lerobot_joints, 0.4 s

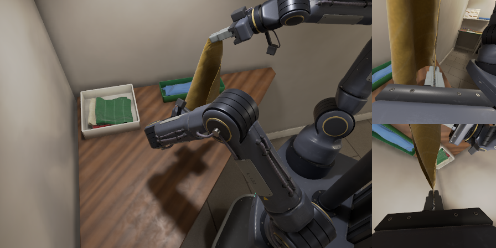R joints -7 -4 27 102 -44 46 -137, 475 -121 444, 79 12 -60, -7 99 9, 2. L joints -25 54 -26 91 74 86 -139, 447 -66 186, -30 -92 -25, -95 31 1, 2. Torso joints 459. Base. Camera 233 518 889, 28 -56 -78, -87 -49 4
{"right_j1.pos": -6.6, "right_j2.pos": -3.9, "right_j3.pos": 26.6, "right_j4.pos": 102.2, "right_j5.pos": -43.6, "right_j6.pos": 46.0, "right_j7.pos": -136.5, "right_grip.pos": 2, "left_j1.pos": -24.7, "left_j2.pos": 53.6, "left_j3.pos": -26.3, "left_j4.pos": 91.1, "left_j5.pos": 73.6, "left_j6.pos": 86.3, "left_j7.pos": -139.2, "left_grip.pos": 2, "t1.pos": 459.4, "forward.pos": 0.0, "left.pos": 0.0, "turn_left.pos": 0.0}

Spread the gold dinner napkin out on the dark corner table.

{"right_j1.pos": -6.3, "right_j2.pos": -2.9, "right_j3.pos": 26.4, "right_j4.pos": 98.3, "right_j5.pos": -36.3, "right_j6.pos": 53.2, "right_j7.pos": -128.7, "right_grip.pos": 3, "left_j1.pos": -27.1, "left_j2.pos": 45.5, "left_j3.pos": -32.0, "left_j4.pos": 99.4, "left_j5.pos": 72.4, "left_j6.pos": 81.3, "left_j7.pos": -138.5, "left_grip.pos": 3, "t1.pos": 458.9, "forward.pos": 0.1, "left.pos": 0.0, "turn_left.pos": 0.0}
